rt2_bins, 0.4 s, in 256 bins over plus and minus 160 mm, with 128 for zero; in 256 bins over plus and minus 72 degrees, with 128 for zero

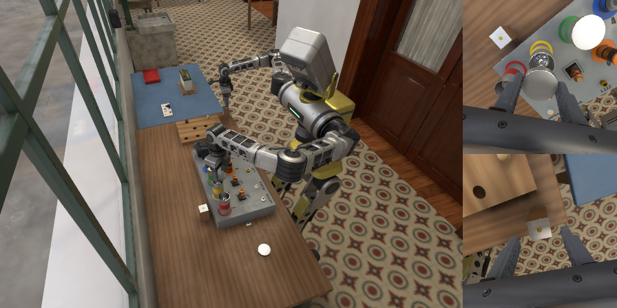R 199 -574 109, 0 0 -100, -19 -98 0, 59. L 469 53 206, -1 0 -100, -80 -60 0, 48. Base. Camera 697 768 1020, -27 -68 -69, -92 38 -2

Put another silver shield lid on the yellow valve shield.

0 128 128 128 128 128 128 117 133 120 111 128 128 128 166 128 128 128
